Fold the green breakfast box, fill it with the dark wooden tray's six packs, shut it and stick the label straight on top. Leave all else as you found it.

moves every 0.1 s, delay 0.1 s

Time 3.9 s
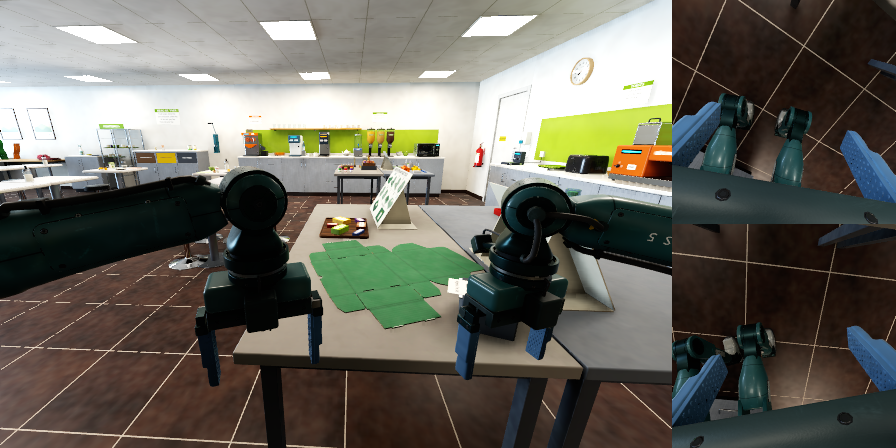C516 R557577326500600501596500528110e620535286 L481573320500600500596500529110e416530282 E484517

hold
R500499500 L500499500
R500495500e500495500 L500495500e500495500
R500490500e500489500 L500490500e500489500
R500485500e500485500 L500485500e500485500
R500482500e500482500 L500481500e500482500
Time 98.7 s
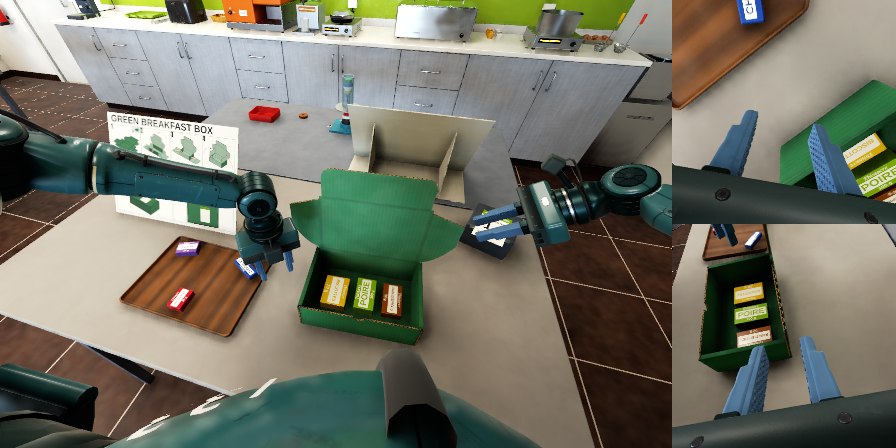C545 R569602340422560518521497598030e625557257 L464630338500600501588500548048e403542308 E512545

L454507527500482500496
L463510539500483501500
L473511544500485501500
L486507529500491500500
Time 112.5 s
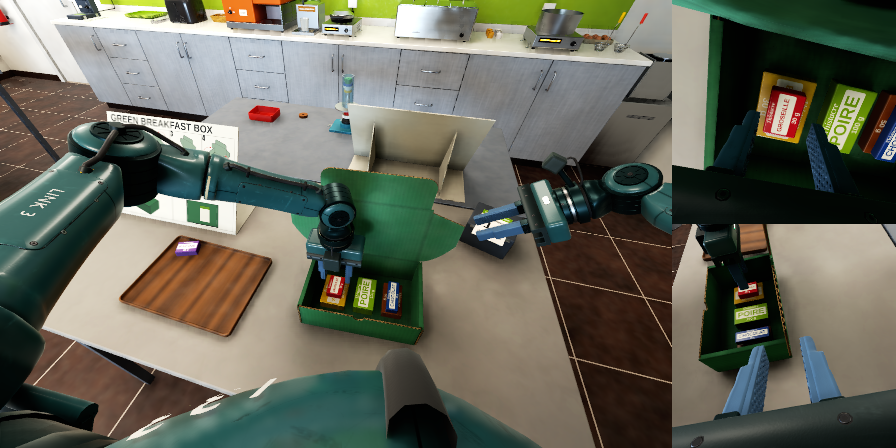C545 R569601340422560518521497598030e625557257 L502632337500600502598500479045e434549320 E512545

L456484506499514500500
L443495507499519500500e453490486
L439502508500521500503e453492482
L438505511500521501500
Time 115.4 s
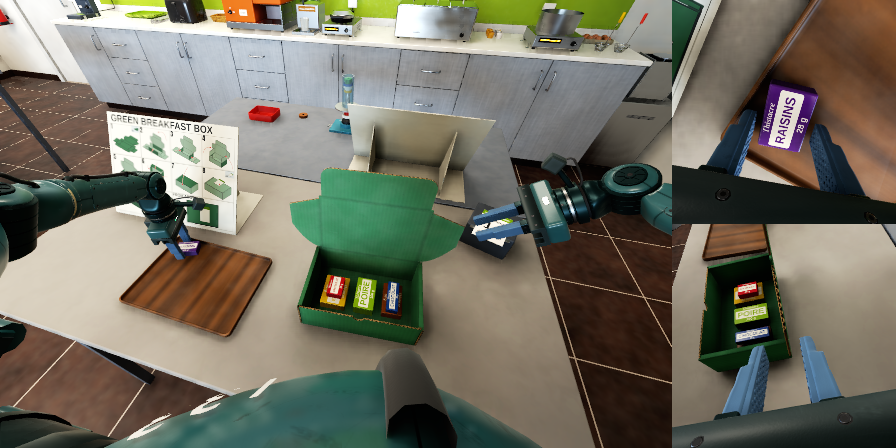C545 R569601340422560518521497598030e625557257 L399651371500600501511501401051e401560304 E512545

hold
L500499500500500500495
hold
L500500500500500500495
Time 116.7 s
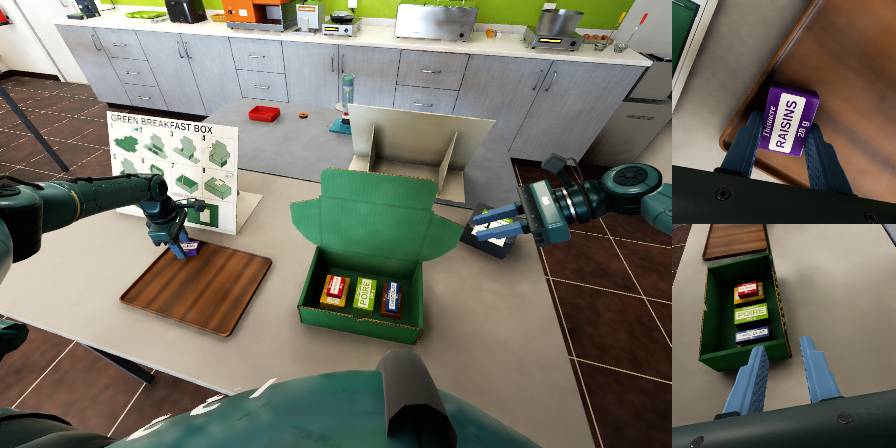C545 R569601340422560518521497598030e625557257 L399651371500600501511501401038e401560304 E512545

L516459492500495499500e477468489
L531464484500490499500
L546481477499486499500
L552489475499484499500
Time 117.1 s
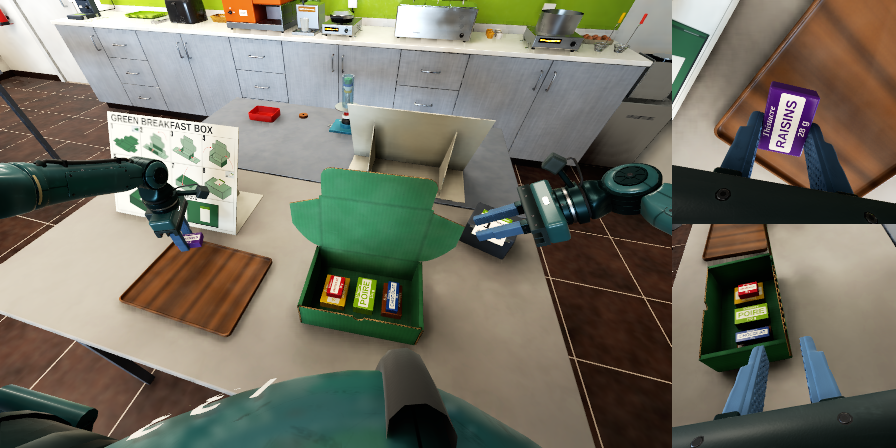C545 R569601340422560518521497598030e625557257 L411638365500600501525502403038e392549299 E512545

L553491475499483499500e498489499
L554491476500483499500
L555491479500484499500
L555492480499484500500
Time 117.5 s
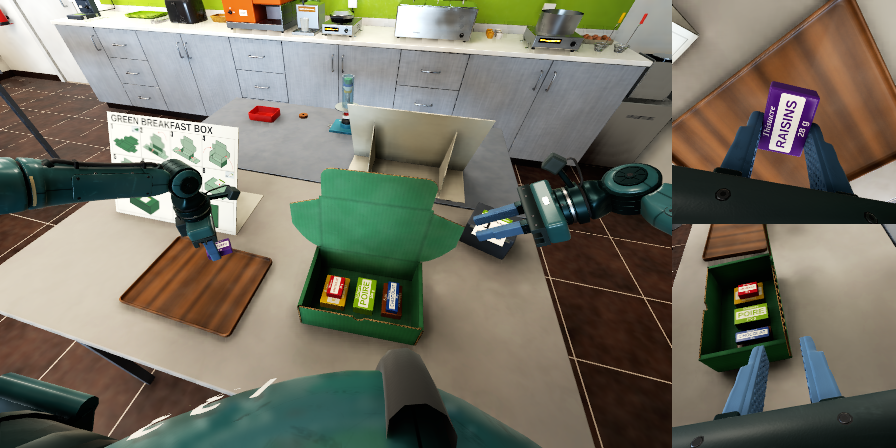C545 R569601340422560518521497598030e625557257 L435634354500600502548502412038e393546299 E512545

L555492480499483500500e516495515
L555492481500483499500
L555492481500483499500
L555492480499483500500
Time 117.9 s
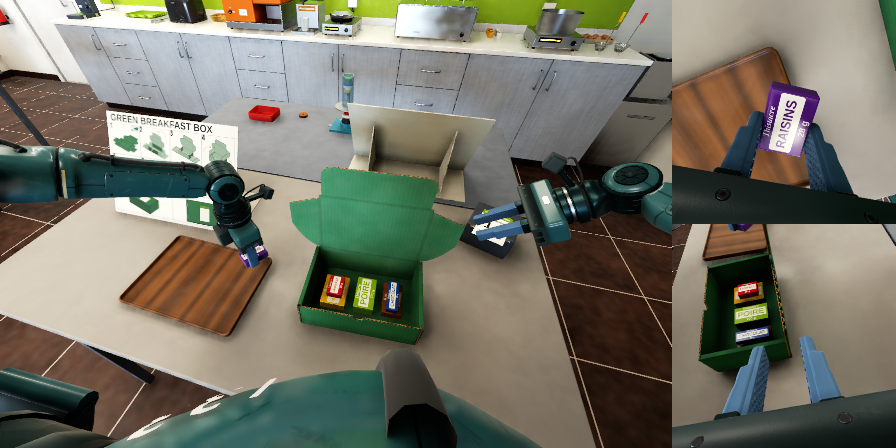C545 R569601340422560518521497598030e625557257 L459630346500600502568502427038e401544307 E512545

L555493481499483500500e531499520
L555493483500483499500e535497520
L556493486500483499500
L557494488500483499500
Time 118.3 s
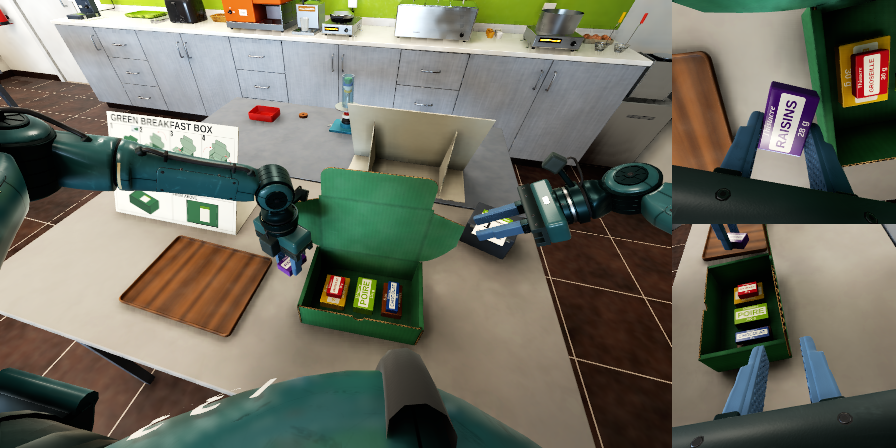C545 R569601340422560518521497598030e625557257 L483627338500600501584501446038e416544315 E512545

L557495489500484500500
L557495489500484500500e550500513
L555496489500484499500
L550507491500485499500
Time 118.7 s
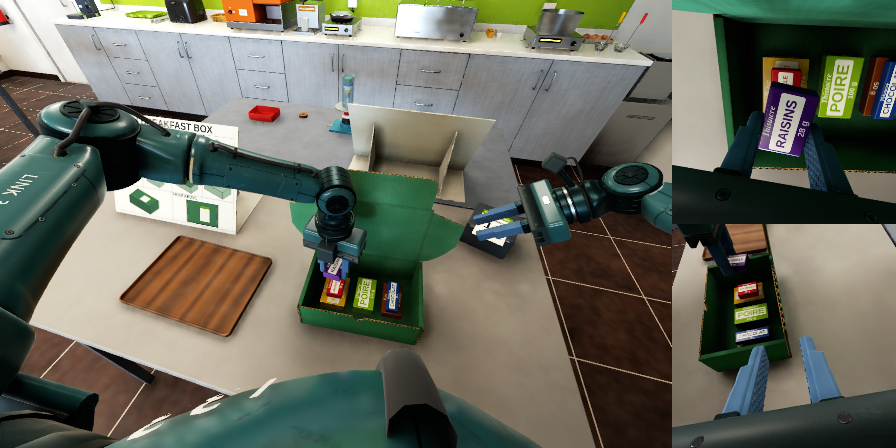C545 R569601340422560518521497598030e625557257 L508625333499600501595501469038e437545321 E512545

L541522492500488500500
L524540496500493500500
L507549499e516527496
L499539500
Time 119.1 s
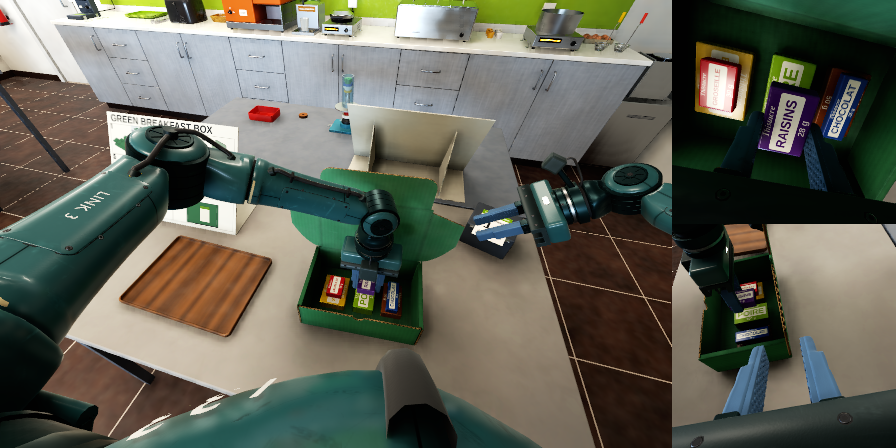C545 R569601340422560518521497598030e625557257 L520640330499600500598501480038e451555320 E512545

L498522501501500499510
L499509501501500499509
hold
hold
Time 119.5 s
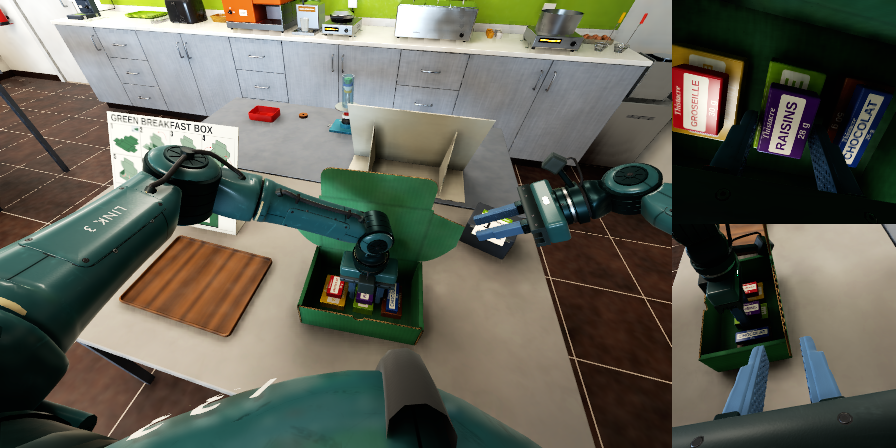C545 R569601340422560518521497598030e625557257 L520646331500600501598500480047e452558320 E512545

hold
hold
L500485500
L500469500
L500463500
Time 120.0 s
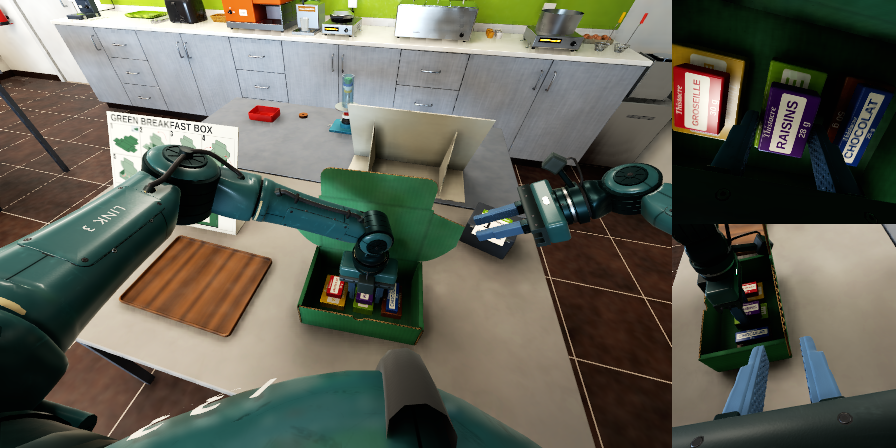C545 R569601340422560518521497598030e625557257 L519641330500600501598500480047e450555320 E512545

L498465500500502500500
L485470504503509496500e474477502
L471476508506517490496
L463482509508522487500
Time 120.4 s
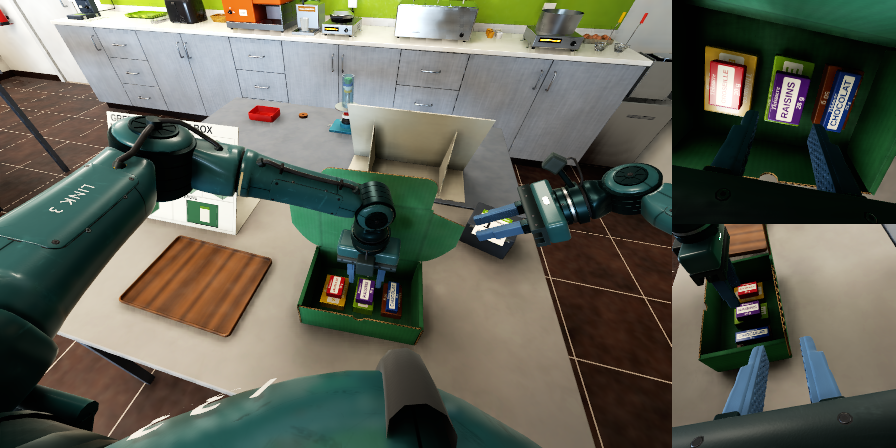C545 R569601340422560518521497598030e625557257 L515627332505600505596497471047e437546321 E512545

L461485509509524486500
L461487510510524486500
L461487511510524486496
L462486512510524487500
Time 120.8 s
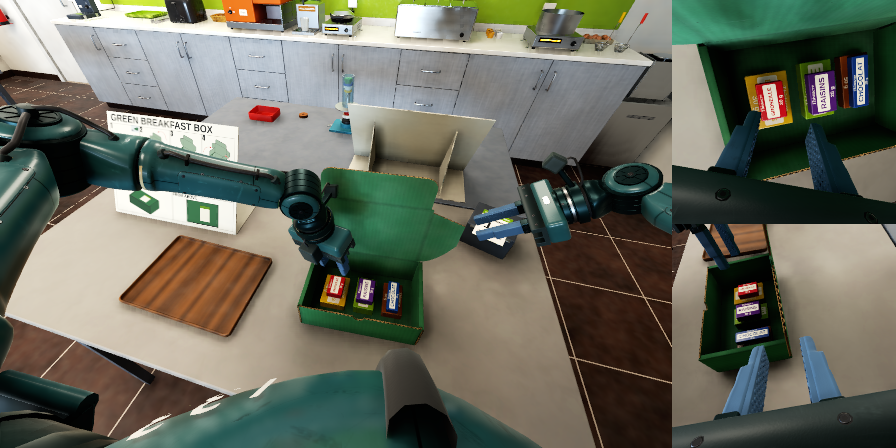C545 R569601340422560518521497598030e625557257 L498620336529595513577485438039e408544311 E512545

L464486515510524487500
L467486518509523487500
L469486520509522488496
L469486521509522488500e479512477
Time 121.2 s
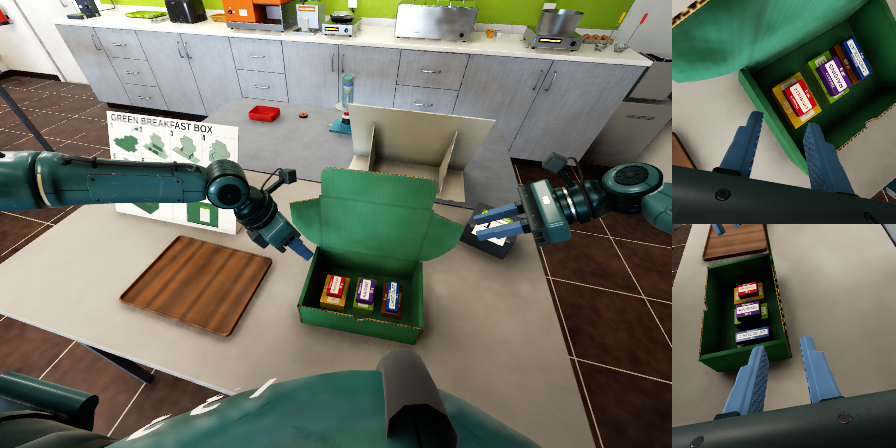C545 R569601340422560518521497598030e625557257 L482614343551585511547483413035e391546298 E512545

L468485521510523488500e485513482
L471484522510524488500e493512490
L478483523510525487496e502511500
L494483525510525486500
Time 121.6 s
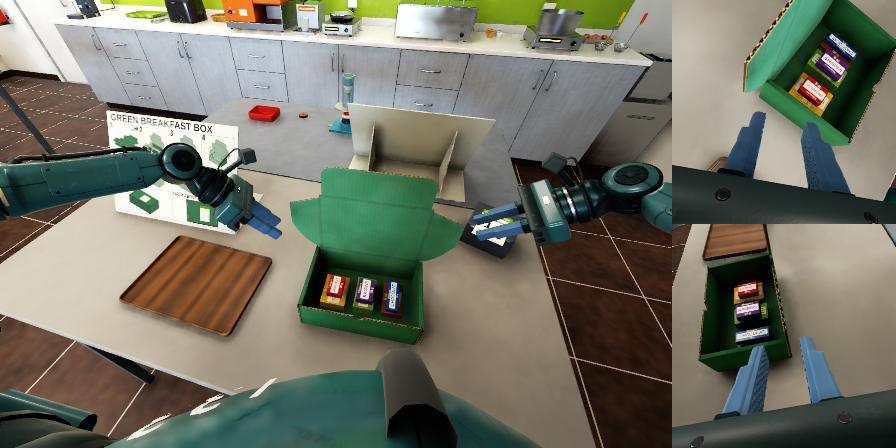C545 R569601340422560518521497598030e625557257 L470607353569573501512490401031e388551293 E512545

L513483527510525486500
L518487520508519490500
L510495509
L502499501
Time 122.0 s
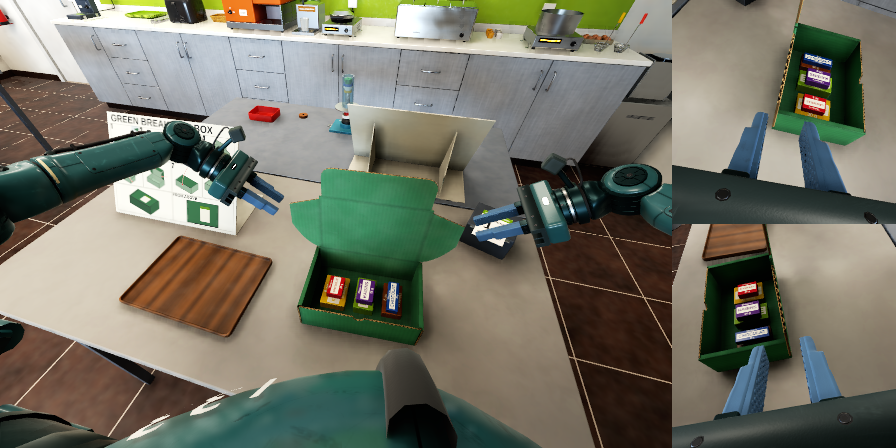C545 R569602340422560518521497598030e625557257 L473601361579560486480503402031e397556302 E512545

L499500499501500500500
hold
hold
R498502500500500500495 L502502500500500500495
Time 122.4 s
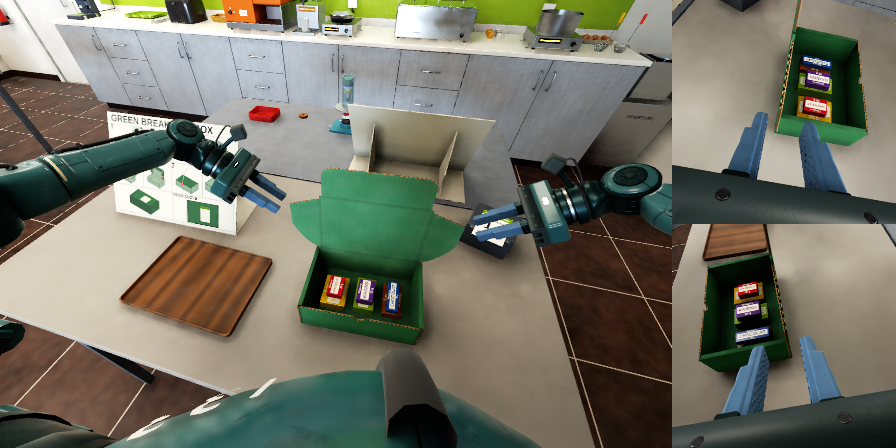C545 R569602340422560518521497598030e625557257 L473601362579560486480504402031e397556302 E512545

R488509502 L512509498
R477517505500499500493 L522518495499500500493
R472522506499499500500 L527522493499500501495
R474520506 L526520494e510506506
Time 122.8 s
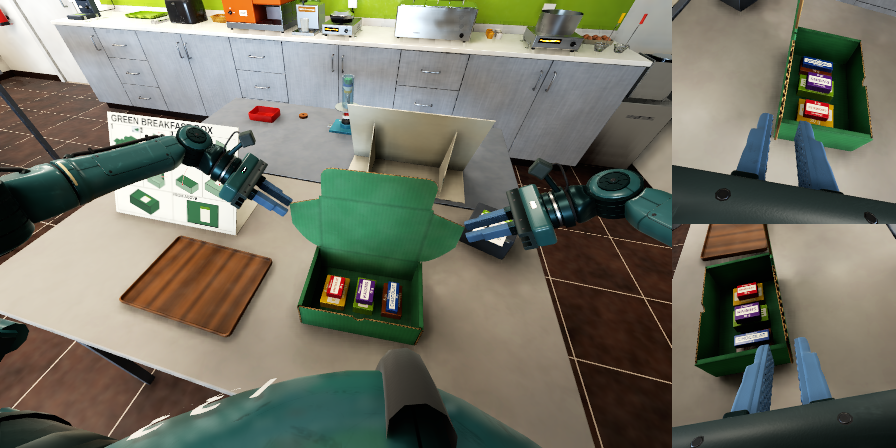C545 R562606342422560518520497598020e622561261 L479606360578560485480503402021e400559304 E512545

R484512503 L516512496500500500500
R495504501 L505503499
hold
R500500500500500500493 L500500500500500500493
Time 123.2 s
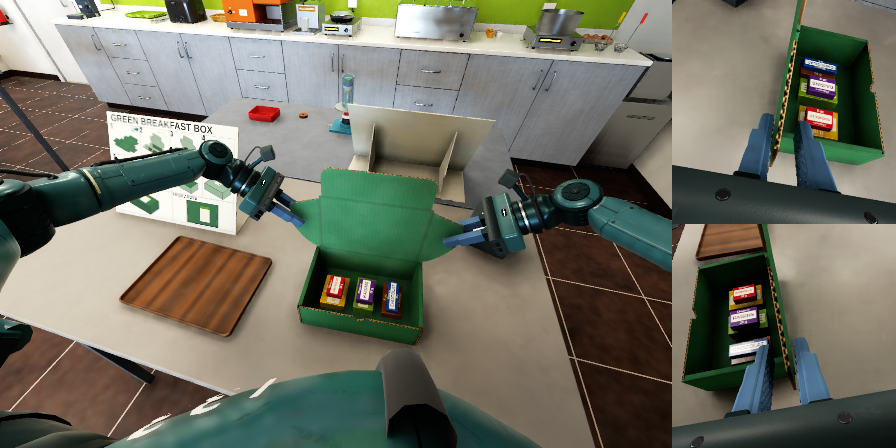C545 R557611343422560517520498598020e620563263 L485611359578561485480503402021e402560305 E512545

hold
L500500500500500500495
R500499500500500500495
L500500500500500500497
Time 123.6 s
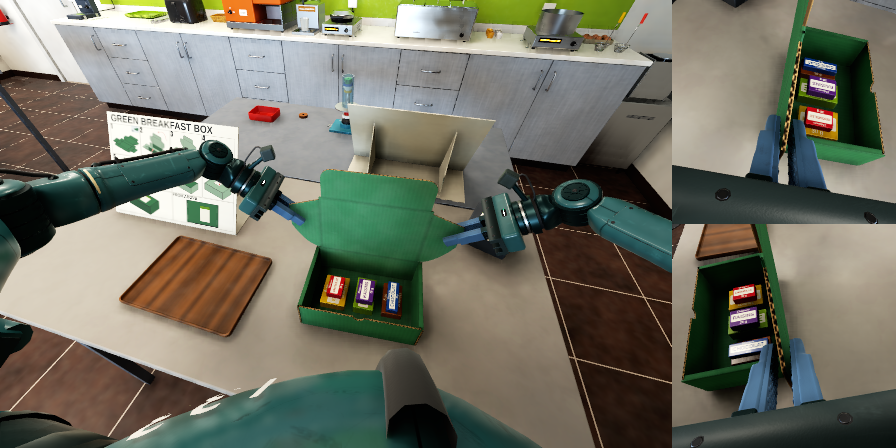C545 R557611343422560517520498598009e620563263 L485611359578561485480503402007e402560305 E512545

R500500500500500500497
R500500500
hold
L500500500500500500497
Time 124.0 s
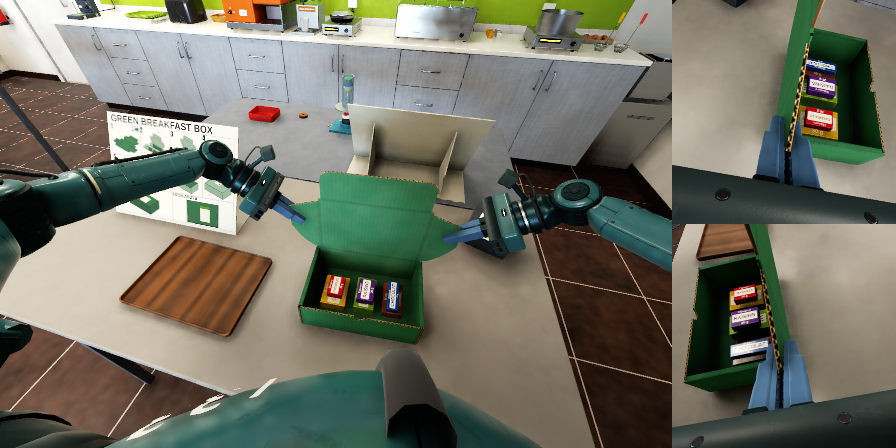C545 R557611343422560517520498598002e620563263 L485611359578561485480502402003e402560305 E512545

hold
R500500500501500500504
L500500500500500500504
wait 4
R499501497500511500500 L500500496500489500500
R498501494500522501500 L500501493500477500500
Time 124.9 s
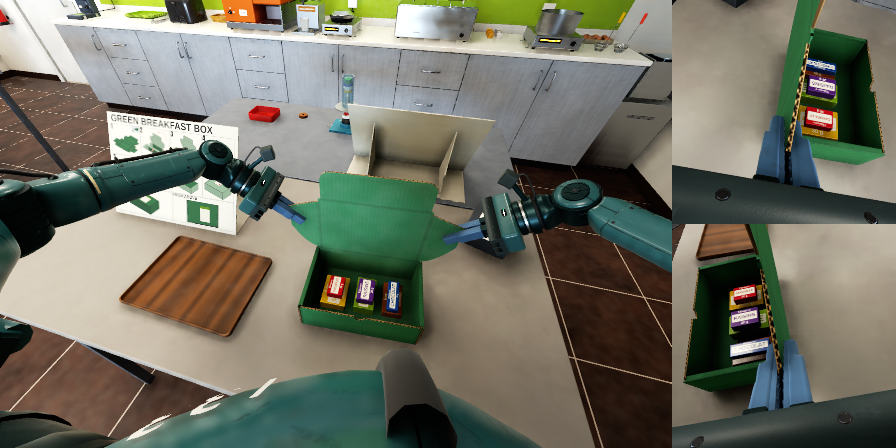C545 R557611342423560522526498597002e622562260 L485611358579561491486503401003e399559302 E512545

R497501491500527501500e519487473 L500501489500473499500
R497501492500526501500e515482480 L501501490500475499500
R497501495500520501500e509479491 L502500493499481499500
R498501497500513500500 L502500495499487500500
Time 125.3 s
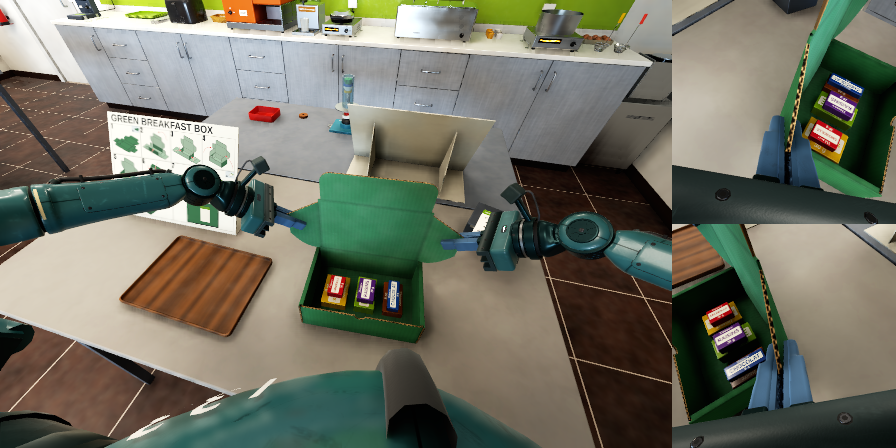C545 R555611339436559549559497581003e629555252 L485611355578559520523503403003e389555295 E512545

R498500499499510500500 L502500497499490500500
R498501498499510500500 L502500497499490500500e498485501
R497500497499510500500e500488503 L502500497499490499500
R495501496499508501500 L502500497499491500500
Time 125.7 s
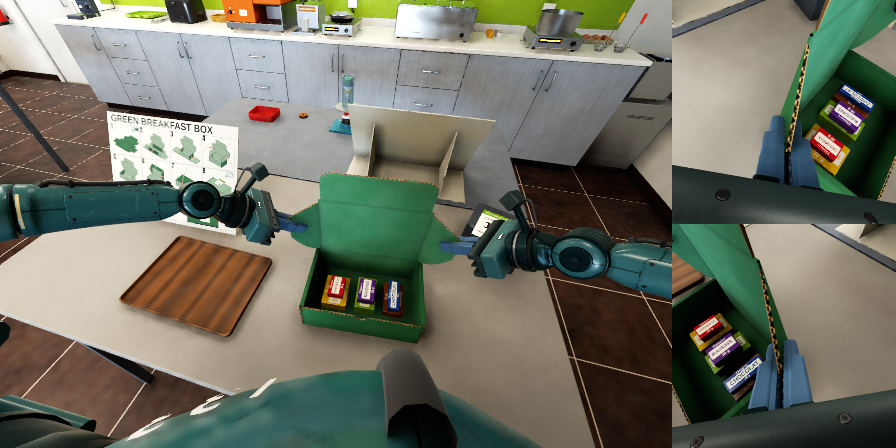C545 R554611338444559558571498571002e629549253 L485611353574559532538503407003e388550294 E512545

R495501497499508501500 L503500497499491500500
R495501497499509500500 L504500495499492499500
R495501497499509500500 L505500495499492499500e498509497
R495502498499509500500 L505500495499492499500
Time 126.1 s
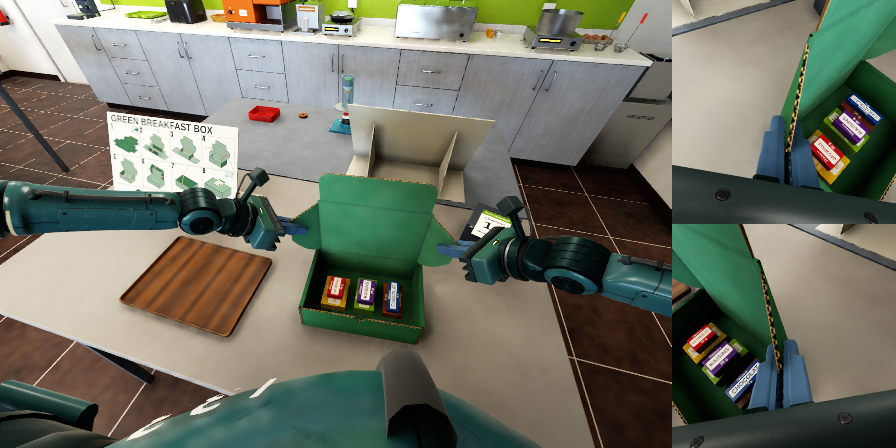C545 R554611337453559565580498560002e629557249 L486611352569559542551503414003e388549294 E512545

R494502498499510501500 L506501495499490500500
R492503497499516500500 L508501495499484500500
R490504496499521500500 L509502494499479500500
R489504497499524501500 L510501494500476499500
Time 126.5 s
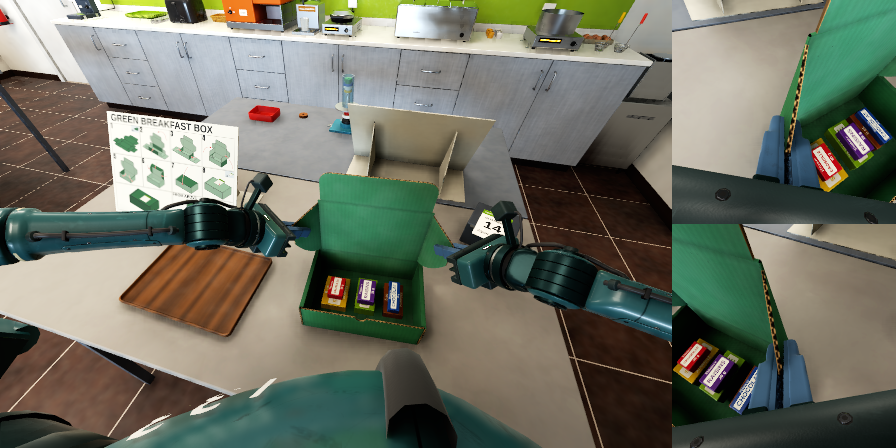C545 R552610336471558576593498537003e627568248 L487611350556559559571502430003e388560291 E512545

R488504498499525501500e477529520 L511501495500476499500
R488504499499525501500 L511501497499476499500
R488504500499525501500 L512501498499475499500
R488504501499524501500 L512501498499475500500
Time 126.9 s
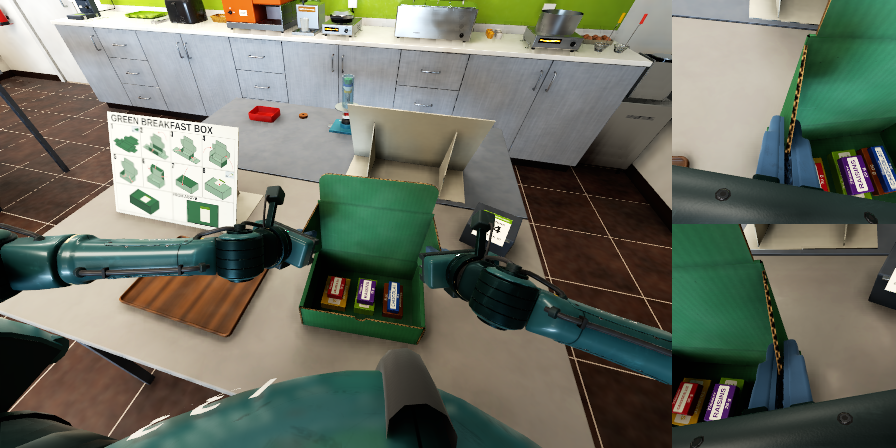C545 R548610336503557582600500497003e615581258 L490611349529558576593501464003e399573297 E512545

R489504501500523501500e462522525 L511501497500477499500
R491507495506513499500e476517511 L507504493506487498500
R493510490512503497500e492514494 L503507488513497497500
R494512487514499497500e498514487 L501509485515502497500
